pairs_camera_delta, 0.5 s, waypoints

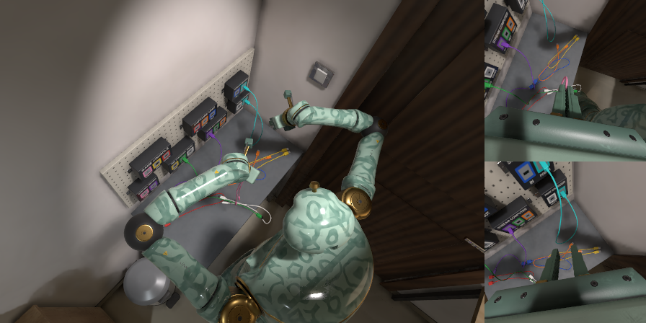R 135 -164 1170, -33 -1 94, 87 -39 30, 23. L 17 28 1015, 18 4 98, 83 53 -18, 3. Base. Camera 2103, 11 -45 -89

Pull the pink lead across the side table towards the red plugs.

L: position x=-48 y=+33 z=-9 rotation rx=+3.1 ry=-13.3 rz=-25.3 grip=-3 | base forward=+0 left=+0 turn_left=+0.0
